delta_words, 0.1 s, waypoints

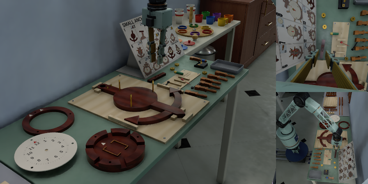R 82 555 1418, 0 100 0, 74 0 -68, 32. Base. Camera 657, -1 46 89, 100 1 0

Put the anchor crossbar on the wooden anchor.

R down 15 tipaway 0
